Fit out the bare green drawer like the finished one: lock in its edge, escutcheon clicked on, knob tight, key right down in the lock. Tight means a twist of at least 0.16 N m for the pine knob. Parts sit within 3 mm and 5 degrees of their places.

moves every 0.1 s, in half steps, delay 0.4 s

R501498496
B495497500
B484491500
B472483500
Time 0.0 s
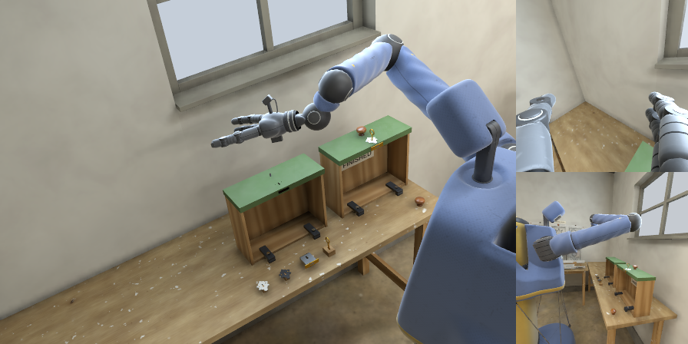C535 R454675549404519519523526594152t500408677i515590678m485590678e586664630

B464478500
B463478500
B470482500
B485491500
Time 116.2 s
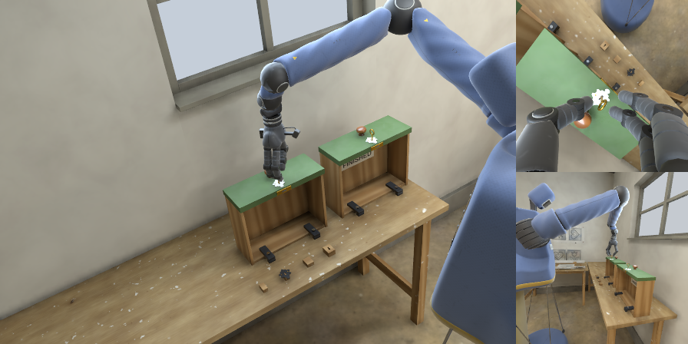C535 R485732581499600494465494407035t500473676i515537678m485524678e592625606

R531444488
R523456489
R517468489
R510482492
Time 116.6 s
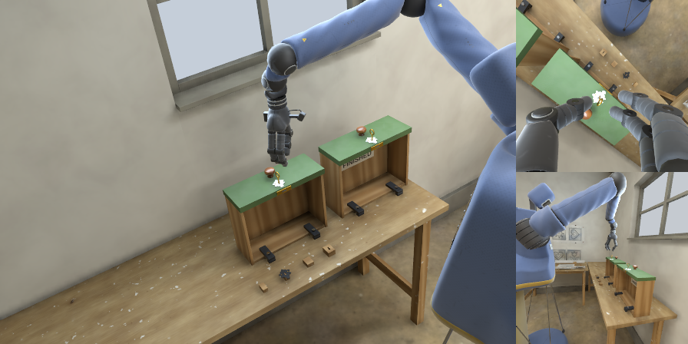C535 R490718579499600495465495407036t500472676i515537678m485524678e600612601

R503492495
hold
hold
hold
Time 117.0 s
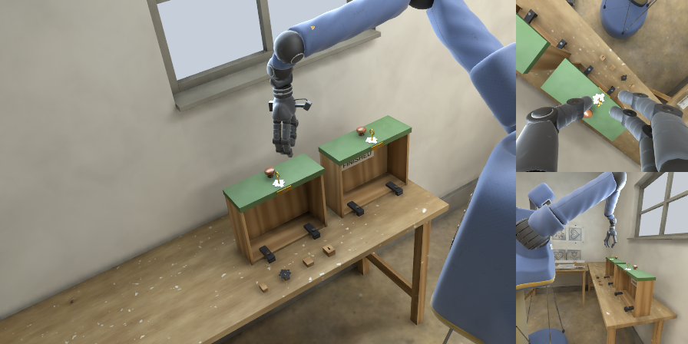C535 R496708577499600494465494407036t500472676i515537678m485524678e606607601

hold
hold
hold
hold
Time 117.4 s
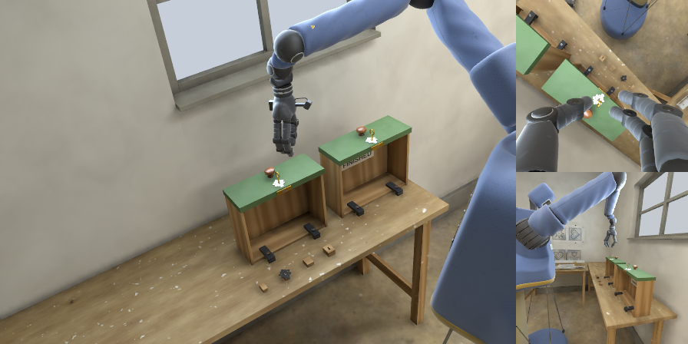C535 R496707577499600494465494407036t500472676i515537678m485524678e606606600

hold
hold
hold
hold
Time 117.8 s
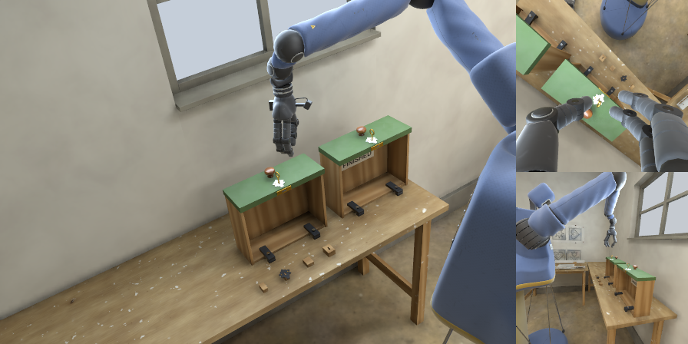C535 R496707577499600494465494407036t500472676i515537678m485524678e606606600

hold
hold
hold
hold
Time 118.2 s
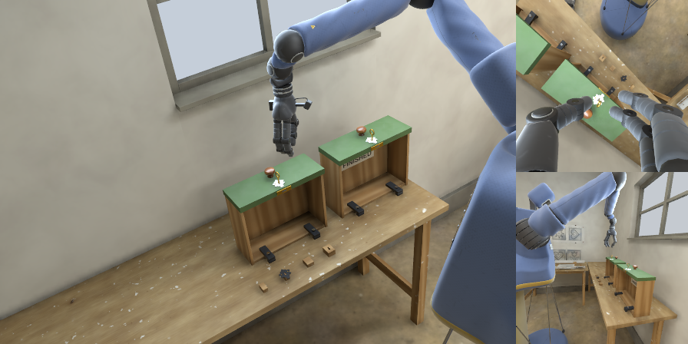C535 R496707577499600494465494407036t500472676i515537678m485524678e606606600

done
